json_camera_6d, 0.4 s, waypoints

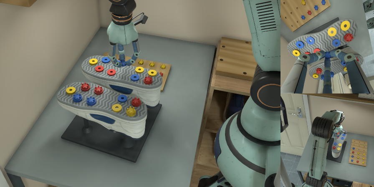R -54 -106 1026, -1 71 71, 25 68 -68, 17, tips 0 -15 147, 15 8 147, -15 9 147. Base. Camera 895, 1 -72 -70
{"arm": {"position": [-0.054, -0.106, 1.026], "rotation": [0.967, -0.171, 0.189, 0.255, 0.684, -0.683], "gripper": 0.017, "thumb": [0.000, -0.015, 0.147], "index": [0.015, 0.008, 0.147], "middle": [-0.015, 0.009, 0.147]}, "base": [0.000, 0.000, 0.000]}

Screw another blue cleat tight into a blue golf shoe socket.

{"arm": {"position": [-0.054, -0.026, 0.970], "rotation": [0.852, -0.359, 0.381, 0.523, 0.599, -0.606], "gripper": 0.002, "thumb": [0.000, -0.010, 0.145], "index": [0.010, 0.006, 0.146], "middle": [-0.009, 0.005, 0.145]}, "base": [0.000, 0.000, 0.000]}
